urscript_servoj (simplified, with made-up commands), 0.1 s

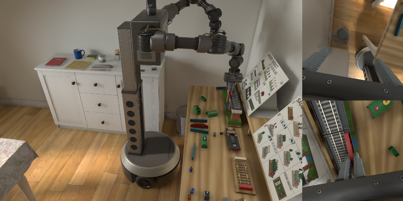R joints 89 -1 -115 60 -67 11 64, 597 -57 952, 0 0 -100, -100 -1 0, 7. L joints -56 131 32 106 -55 13 140, 481 440 1060, 0 0 -100, 0 -100 0, 110. Torso joints 855. Base. Camera 327 -1422 1716, -17 82 -54, 98 19 -3
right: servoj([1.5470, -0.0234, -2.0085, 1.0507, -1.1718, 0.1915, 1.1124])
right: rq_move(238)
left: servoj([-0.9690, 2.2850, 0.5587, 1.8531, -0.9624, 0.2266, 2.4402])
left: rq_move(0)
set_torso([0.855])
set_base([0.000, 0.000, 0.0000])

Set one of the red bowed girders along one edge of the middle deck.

right: servoj([1.5450, -0.0251, -2.0091, 1.0473, -1.1726, 0.1910, 1.1153])
right: rq_move(255)
left: servoj([-0.9697, 2.2859, 0.5589, 1.8516, -0.9623, 0.2277, 2.4398])
set_base([0.000, 0.000, -0.0001])
